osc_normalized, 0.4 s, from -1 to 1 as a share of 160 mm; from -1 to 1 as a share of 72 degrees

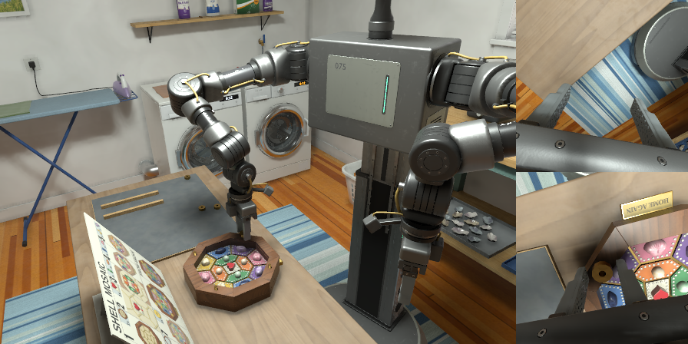R 414 -194 75, 0 0 -100, 30 95 0, 38. L 430 318 214, 1 -3 -100, -93 -36 0, 80. Base. Camera 1020 529 763, -61 -65 -46, -71 70 -5

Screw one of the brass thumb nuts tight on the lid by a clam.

[0.002, -0.001, 0.002, -0.002, 0.000, 0.652, 0.31, 0.000, 0.000, 0.000, 0.000, 0.000, 0.000, -0.46, 0.000, 0.000, 0.000]
